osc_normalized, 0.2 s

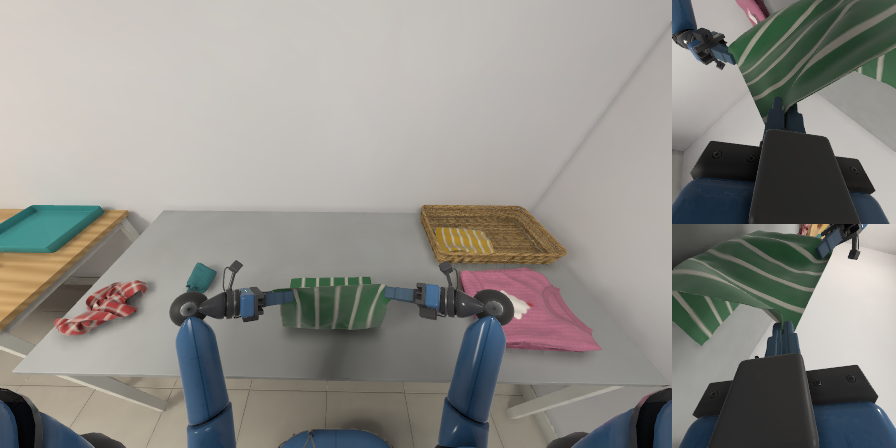R 432 -143 1067, 36 87 -34, -25 44 86, 2. L 434 130 1049, 34 -88 -34, 61 48 -63, 6. Base. Head 0 42. Camera 113 0 1600, 74 0 -67, 0 -100 0

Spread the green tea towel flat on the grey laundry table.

[-0.027, 0.001, -0.023, -0.001, 0.005, -0.007, 1.00, -0.025, -0.001, -0.022, -0.012, 0.019, 0.012, 1.00, 0.000, 0.000, 0.000, 0.000, 0.000]
